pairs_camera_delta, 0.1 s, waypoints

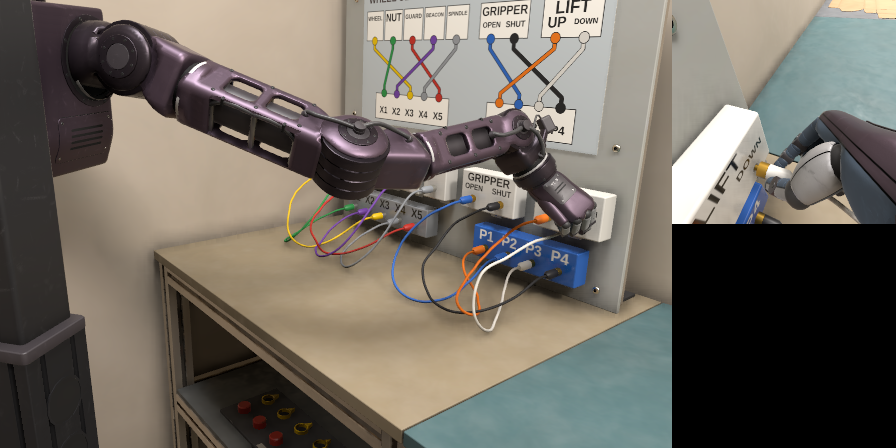R 382 5 933, 36 58 73, 61 45 -66, 3, tips 13 27 104, 13 48 105, 6 38 52, -8 36 47, -19 35 43. Base. Camera 408, 1 -96 -28

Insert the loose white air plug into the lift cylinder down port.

position x=+1 y=-1 z=+3 rotation rx=+0.3 ry=+0.2 rz=+0.0 grip=-3 thumb thumb_x=+5 thumb_y=+26 thumb_z=-12 index index_x=+6 index_y=-27 index_z=-15 middle middle_x=+0 middle_y=+0 middle_z=+0 ring ring_x=+0 ring_y=+0 ring_z=+0 little little_x=+1 little_y=-2 little_z=+2 | base forward=+0 left=+0 turn_left=+0.0
